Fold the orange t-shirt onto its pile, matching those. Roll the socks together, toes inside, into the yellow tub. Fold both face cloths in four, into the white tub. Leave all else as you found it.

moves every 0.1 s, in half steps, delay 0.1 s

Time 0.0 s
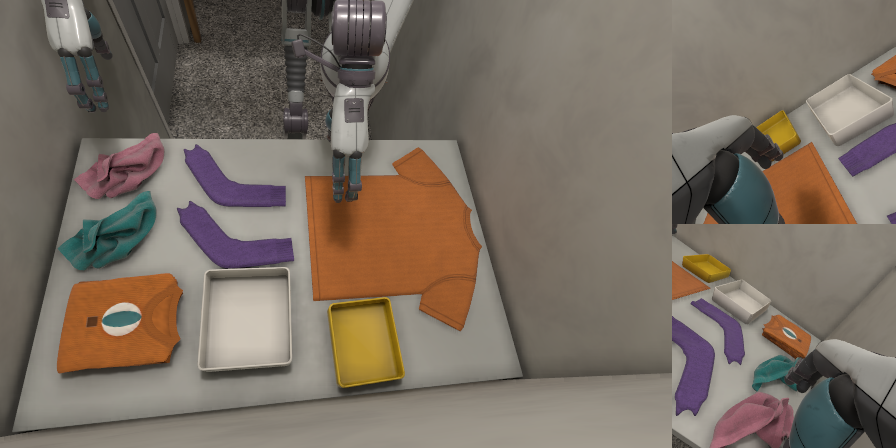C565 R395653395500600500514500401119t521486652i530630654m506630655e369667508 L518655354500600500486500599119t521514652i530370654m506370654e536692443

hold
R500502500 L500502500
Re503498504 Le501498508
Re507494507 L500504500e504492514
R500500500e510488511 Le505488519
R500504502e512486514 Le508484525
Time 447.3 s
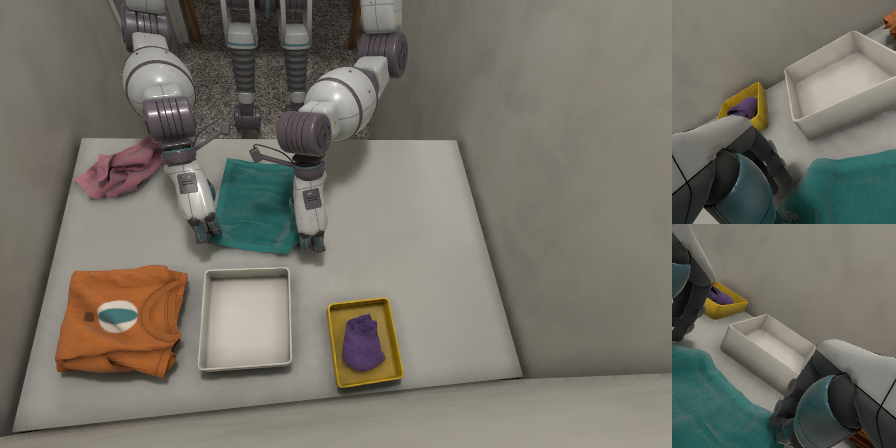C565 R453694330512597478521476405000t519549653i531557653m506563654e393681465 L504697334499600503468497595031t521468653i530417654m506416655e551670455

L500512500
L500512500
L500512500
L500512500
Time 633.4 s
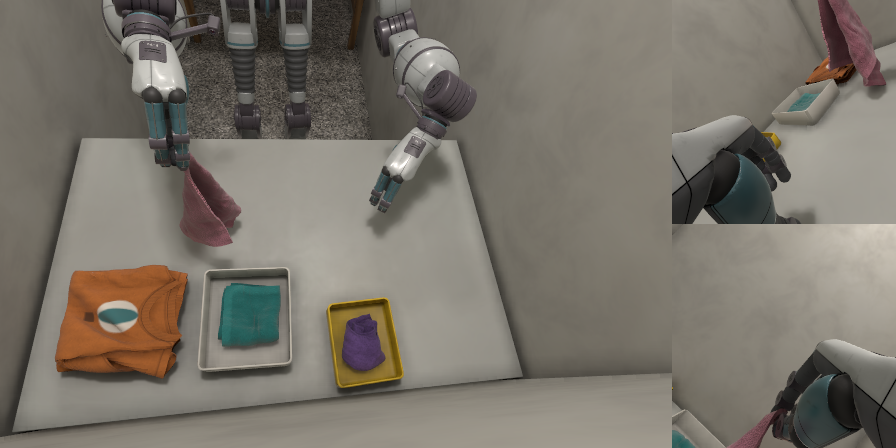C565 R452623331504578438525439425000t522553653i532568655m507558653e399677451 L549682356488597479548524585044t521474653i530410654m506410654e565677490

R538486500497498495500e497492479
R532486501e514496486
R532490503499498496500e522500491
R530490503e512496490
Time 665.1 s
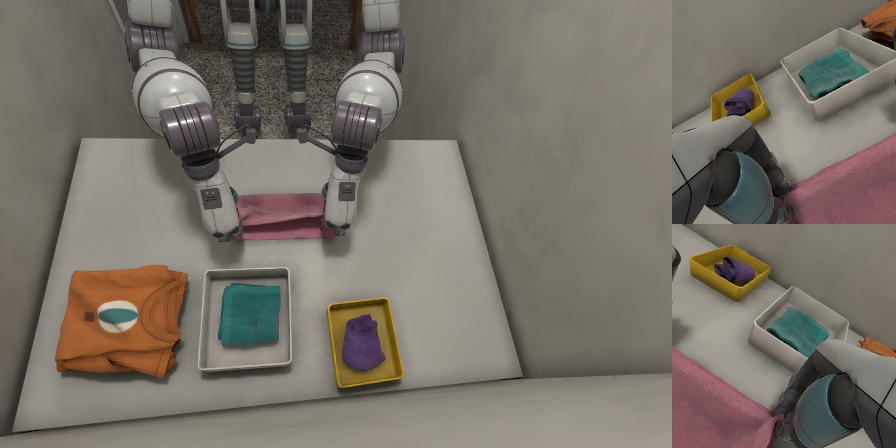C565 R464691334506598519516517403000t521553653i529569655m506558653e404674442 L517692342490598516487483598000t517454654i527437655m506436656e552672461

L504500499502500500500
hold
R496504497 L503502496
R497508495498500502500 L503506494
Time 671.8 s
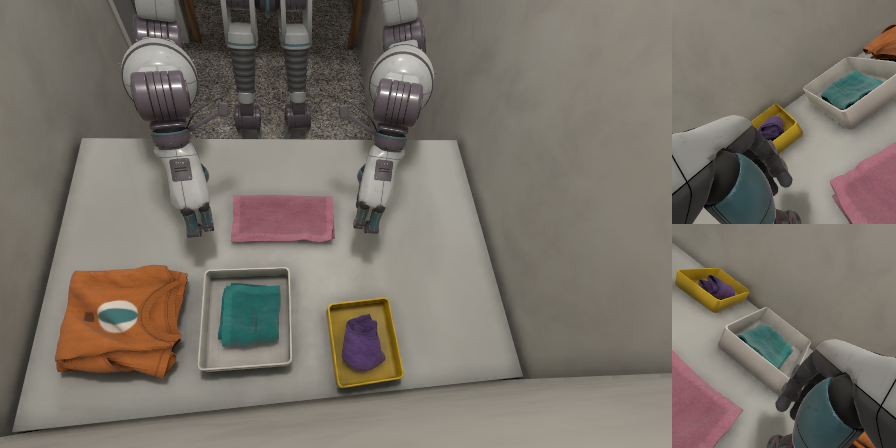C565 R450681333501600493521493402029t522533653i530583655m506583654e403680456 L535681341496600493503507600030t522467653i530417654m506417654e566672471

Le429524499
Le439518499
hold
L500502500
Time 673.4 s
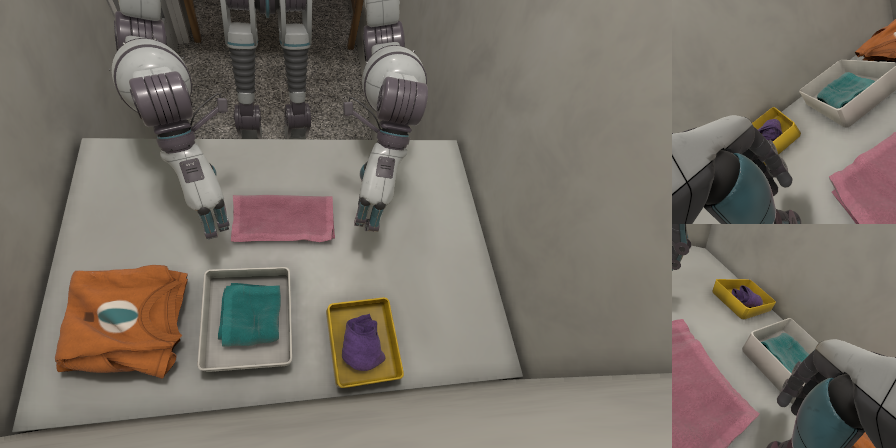C565 R456682335501600495541495409043t521526653i530590655m505590654e393676451 L536681342496599490509510599030t522467653i530417654m506417654e555677475

R527502508502468498500 L508500511496510499500
R523502508502466498500 L508500511494510499500
R521504507502464500500 L510498512494510501500
R521504509502464500500 L512500514494514501500
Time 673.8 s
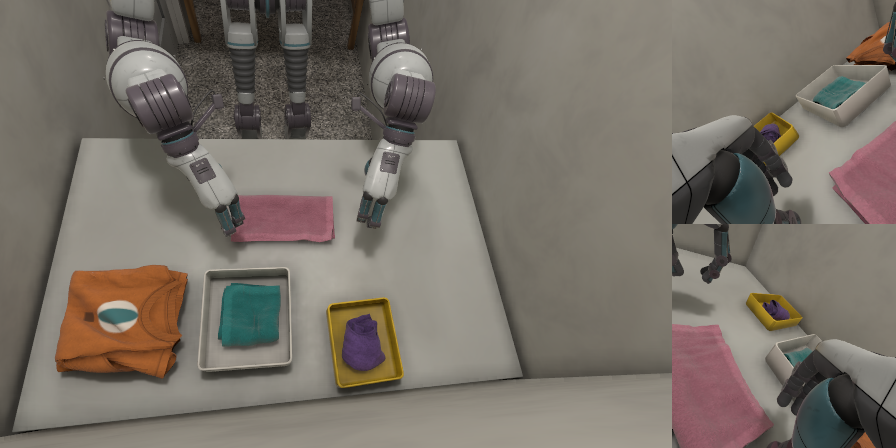C565 R461682337502600496560496420043t521526653i530590655m505590654e390674447 L538680344496599487516514598030t522467653i530417654m506417654e559677478

R519504507502464500500 L512498514494516501500
R517506509502466500500 L514500516494516501500
R515504506502468500500 L512498516493514503500
R511504506502470498500 L510498516493512503500
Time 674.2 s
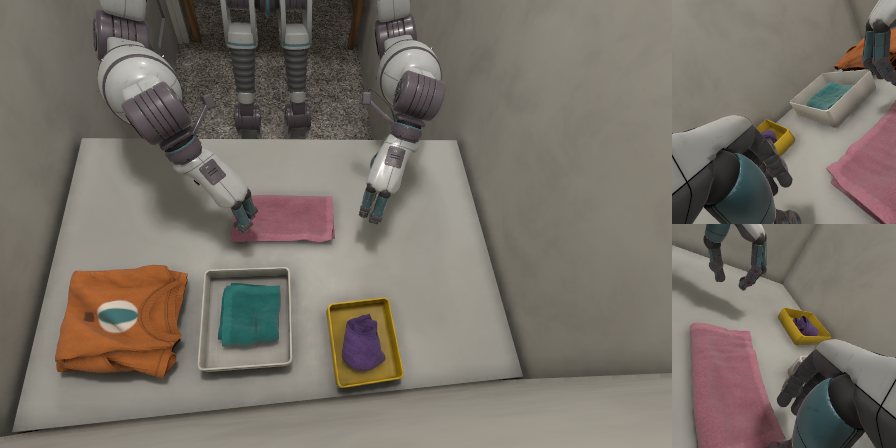C565 R465683339501600497578497438043t521526653i530590655m505590654e386671442 L540680347494598483526518595030t522467653i530417654m506417654e564676483

R509506505502472498500 L510498514494512501500
R507506505502474500500 L508500513494512501500
R507504505502478500500 L508500513496510501500
R505504505502480500500 L506500511496508501500
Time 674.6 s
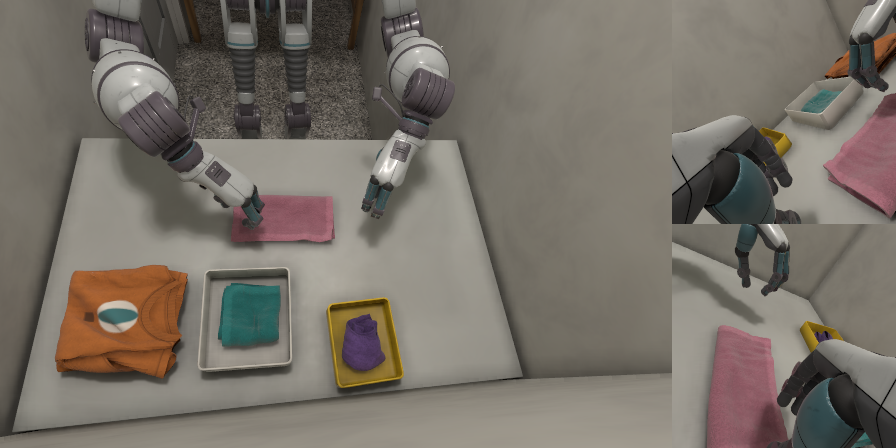C565 R467684340502600498588497453043t521526653i530590655m505590654e384668438 L542680349492598479533522592030t522467653i530417654m506417654e569675487

R505504505500484500500 L507500509496508501500
R504502503500486500500 L505500509498506502500
R502502502502488500500 L505500509498506500500
hold
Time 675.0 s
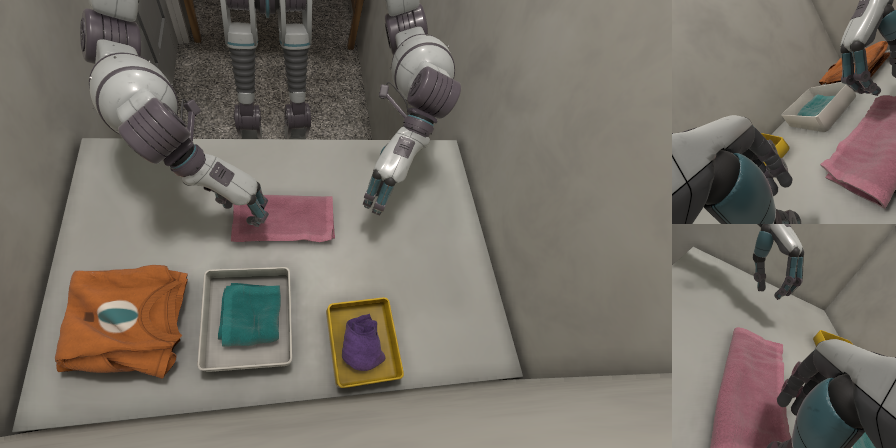C565 R468685341502600499594498466043t521526653i530590655m505590654e384666436 L543680352490597477538526589030t522467653i530417654m506417654e572674490

R500500500500498500500
R500500500
hold
hold
hold
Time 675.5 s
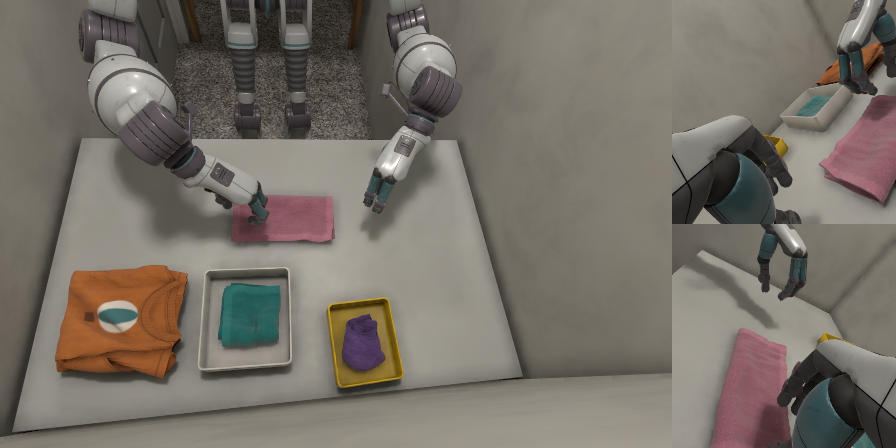C565 R468685341501600499595498469043t521526653i530590655m505590654e384666435 L543680352490597476540526588030t522467653i530417654m506417654e573674491

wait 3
R502500500500494500500
R502502500500488500500
R504504503500484500500
R506508503500480500500
R506514503500476500500e508494485
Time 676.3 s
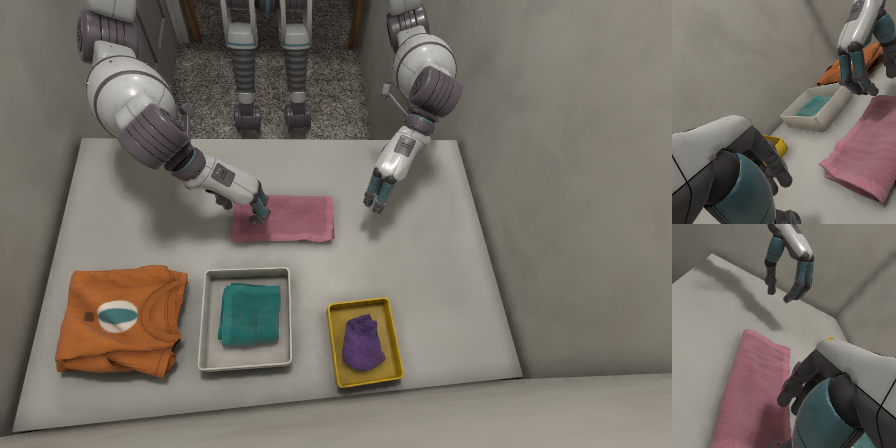C565 R469685341501600499597498476043t521526653i530590655m505590654e383665433 L543680352490597476540526588030t522467653i530417654m506417654e573674491

R506518503502472500500
R506526503502470500500
R504526501500470500500
R502528500500476500500
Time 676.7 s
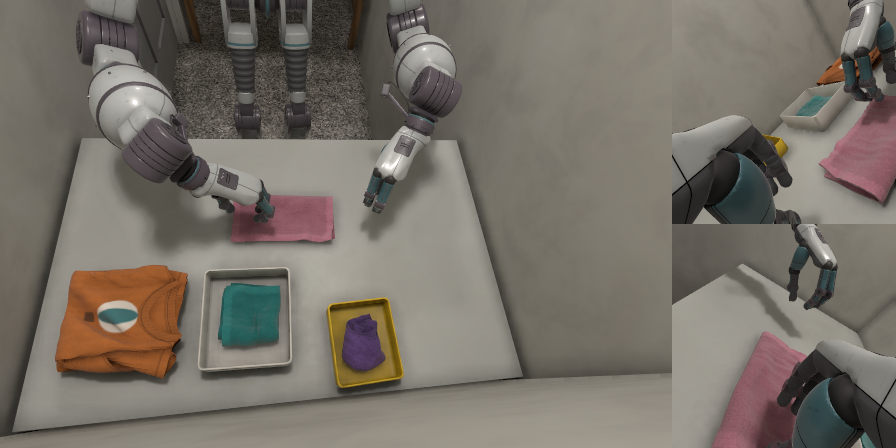C565 R470689342501600500600499495043t521526653i530590655m505590654e385663430 L543680352490597476540526588030t522467653i530417654m506417654e573674491

R500526500500484500500
R500524500
R500522502
R500514502
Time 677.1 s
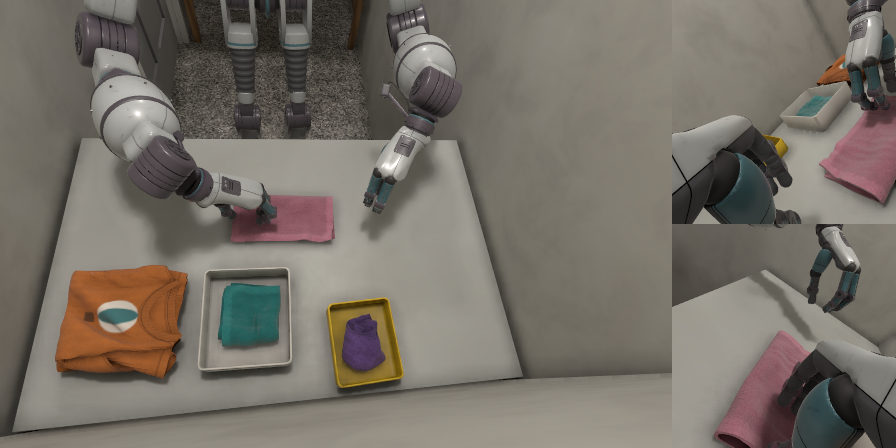C565 R470694342501600500600499507043t521526653i530590655m505590654e386662428 L543680352490597476540526588030t522467653i530417654m506417654e573674491

R500506500
hold
hold
R502504500
R502506502
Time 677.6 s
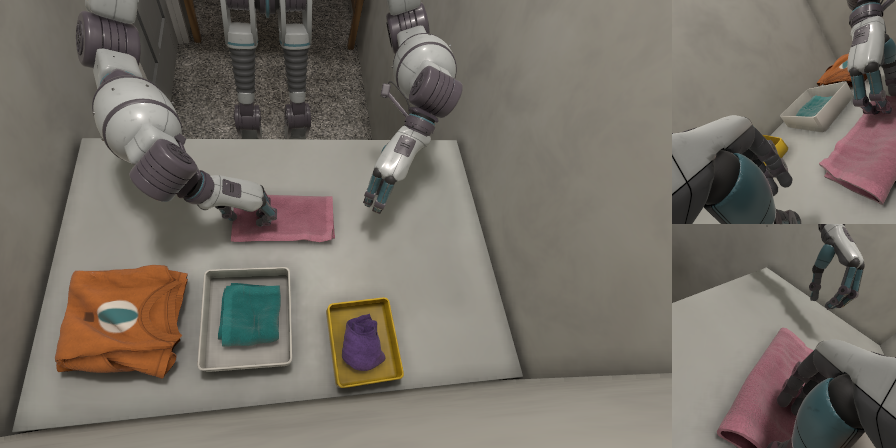C565 R470696342501600500600499507043t521526653i530590655m505590654e386663429 L543680352490597476540526588030t522467653i530417654m506417654e573674491

R503510505
R504508503
R502506502
R500502500
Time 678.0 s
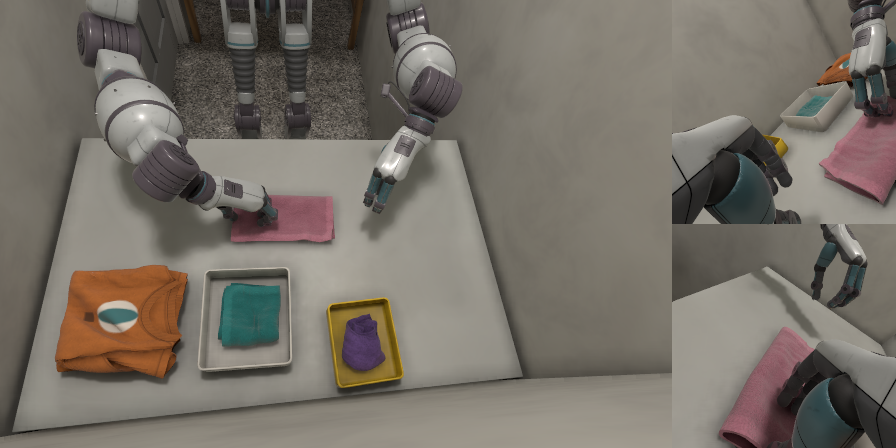C565 R471698342501600500600499507043t521526653i530590655m505590654e386663429 L543680352490597476540526588030t522467653i530417654m506417654e573674491

hold
hold
R500504500
R500508500
R500510500
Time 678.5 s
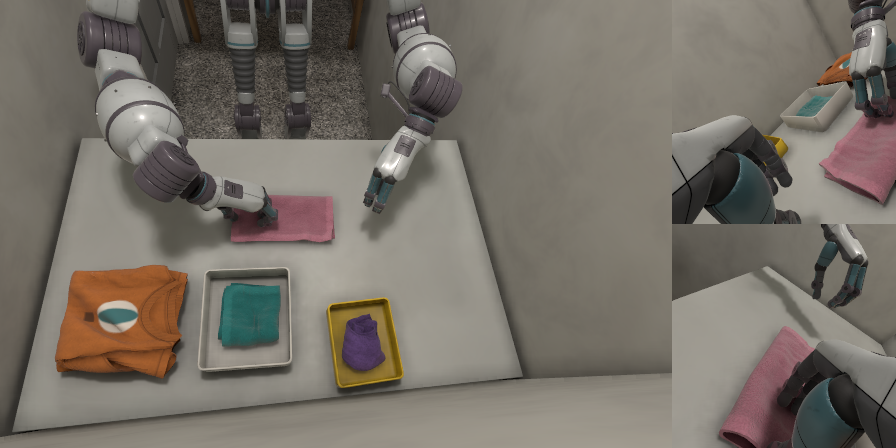C565 R471698342501600500600499507043t521526653i530590655m505590654e386663429 L543680352490597476540526588030t522467653i530417654m506417654e573674491

R500510500
hold
hold
hold
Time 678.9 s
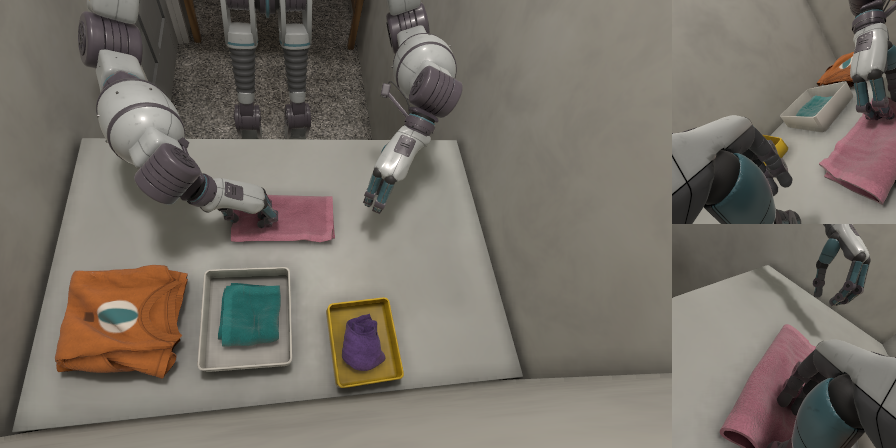C565 R471700342502600500600499507043t522526653i530590654m506590654e386663430 L543679352490597476540526588030t522467653i530417654m506417654e573674491

hold
R500506500
hold
Rt499500501m501500501
hold
R500506500
hold
Rt500503500i500499500m500498500
Rt500507499i500496500m500494499
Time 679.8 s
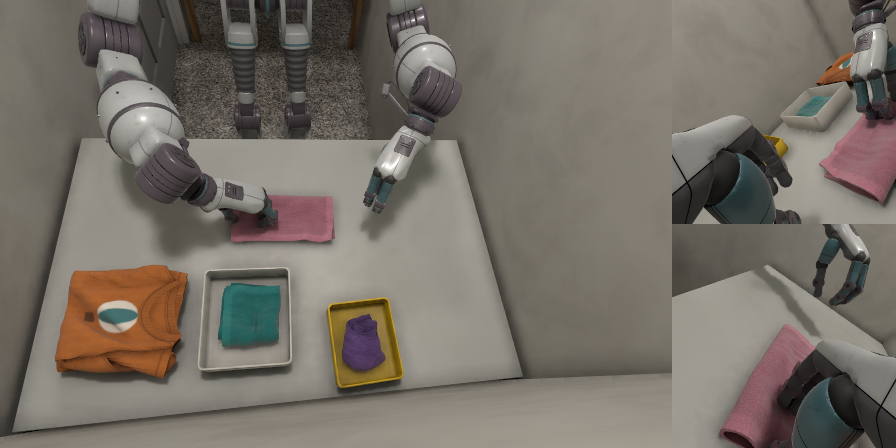C565 R471700342502600499600498507043t521526654i530589654m506589655e386663430 L543680352490597476540526588030t522467653i530417654m506417654e573674491

R502506500i500496500
R504506501t500506500i500496500m499495500
R504506501i500496500m499496500
R504506501t500504500i500496500m500496500
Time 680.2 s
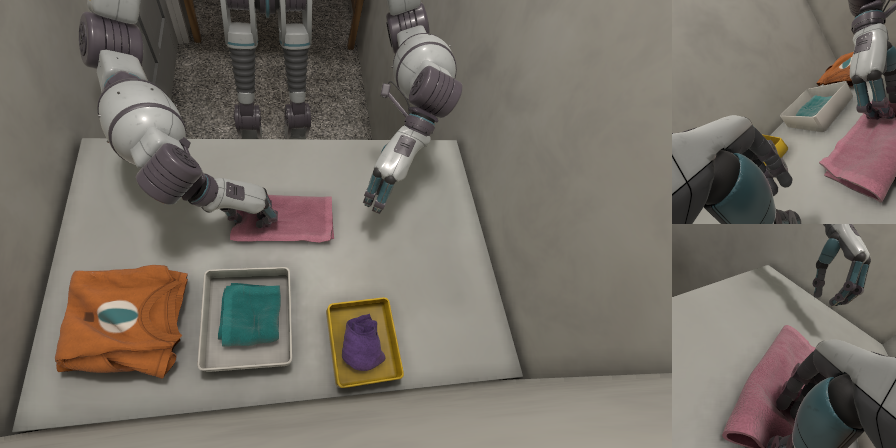C565 R471700342502600499600498507032t521532653i530585654m506584654e387663430 L543680352490597476540526588030t522467653i530417654m506417654e573674491

Rt500505499i500496500m500496500
R504506501t500505499i500496500m500496500
Rt500504500i500496500m500496500
R504506501i500496500m500496500
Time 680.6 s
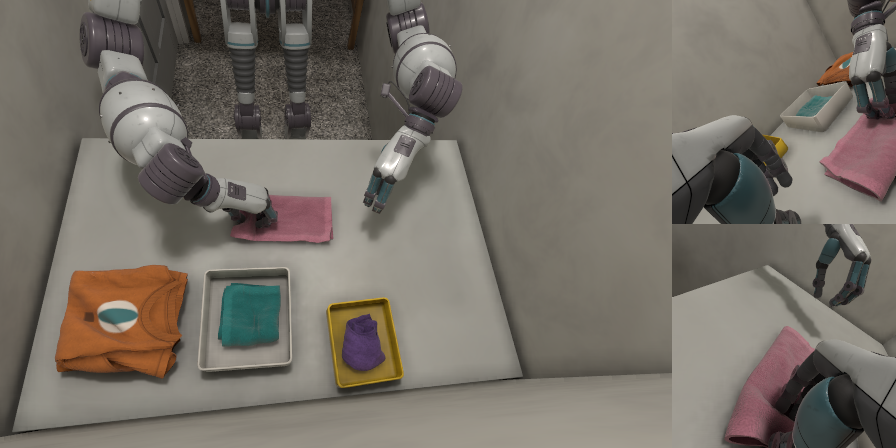C565 R472700342502600499600498507023t521537653i530581654m506579654e387664429 L543680352490597476540526588030t522467653i530417654m506417654e573674491

Rt500503500i500496500m500496500
R502506500t500504500i500495500m500496500
R502506500t500505500i500495500m500496500
R504506501t500505500i500495500m500496500
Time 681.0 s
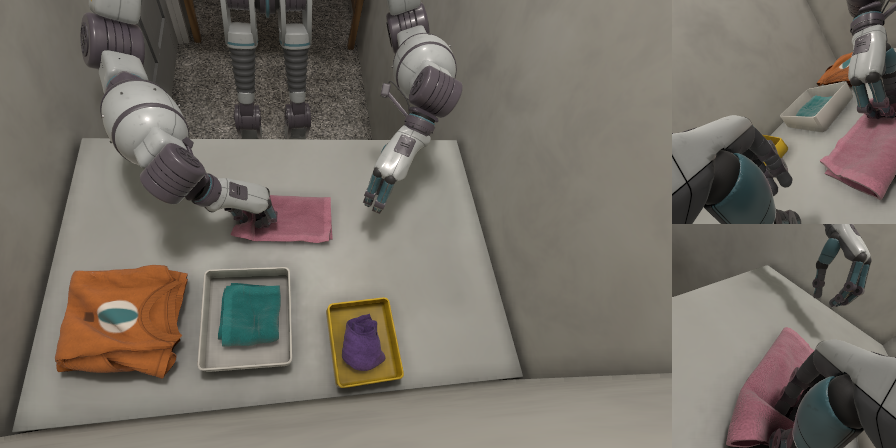C565 R473700343502600499600498507014t521540653i529575655m506574654e387664429 L543680352490597476540526588030t522467653i530417654m506417654e573674491

Rt501506500i500495500m500496500
R502506500t501507499i500494499m500495500
Rt501502499i500493499m500495500
Rm500495500
